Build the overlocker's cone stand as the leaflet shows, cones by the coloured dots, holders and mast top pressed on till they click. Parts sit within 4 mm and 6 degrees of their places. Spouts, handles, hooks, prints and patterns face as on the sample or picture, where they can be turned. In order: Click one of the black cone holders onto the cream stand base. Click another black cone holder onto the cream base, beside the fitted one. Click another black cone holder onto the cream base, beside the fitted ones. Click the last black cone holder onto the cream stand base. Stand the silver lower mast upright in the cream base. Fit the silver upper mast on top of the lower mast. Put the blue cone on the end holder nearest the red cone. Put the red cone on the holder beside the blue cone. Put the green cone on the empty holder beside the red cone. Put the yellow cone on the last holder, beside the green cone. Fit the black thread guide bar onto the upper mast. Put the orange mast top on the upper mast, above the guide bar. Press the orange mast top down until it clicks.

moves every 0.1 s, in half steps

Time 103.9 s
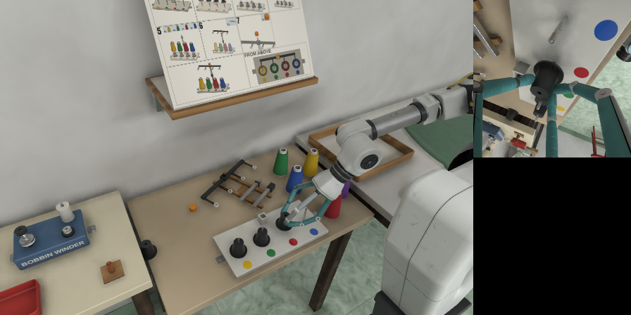C538 R540678397444582489525504403019t500465699i504504698m495502699e660587431

Rt500513497i487490493m512491494
Rt500514497i486490493m513490494
hold
Rt500518496i482487490m518487491
R498506496t500531491i467479480m533479481
R500512496t500540486i457473470m543474471
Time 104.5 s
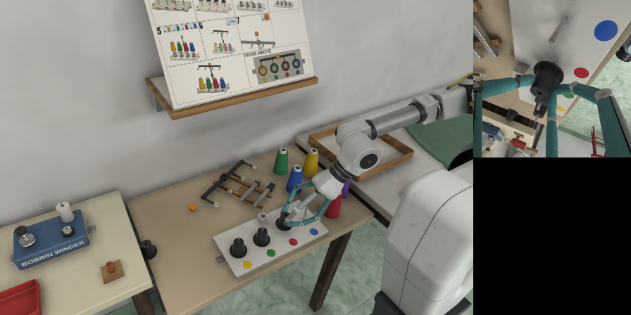C538 R540678397444582488525503403017t500466698i502504698m495502699e659587432

R500522496t500540486i458473470m543473470
R500532496i458472469m545473469
R498540496
R500542496i459472470
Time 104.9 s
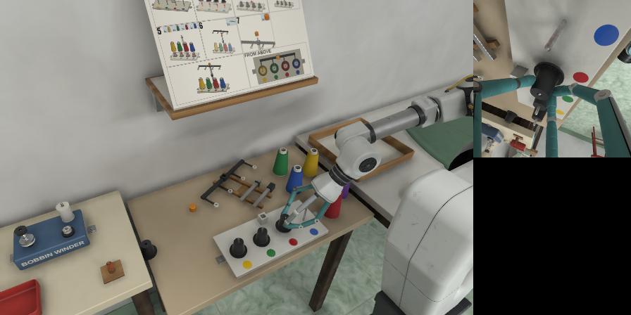C538 R540681397443582489525504403017t500467697i500505697m494502698e659589431

R498548496m547474468
R498544496
hold
hold
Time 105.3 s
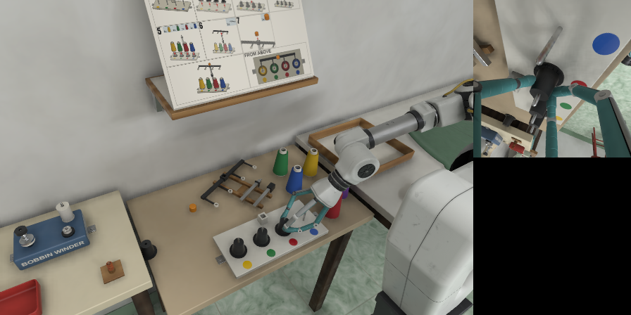C538 R540685397443581489525504403017t500467697i500505697m494502698e659592431

R498516496
R498510496e497496504
hold
hold
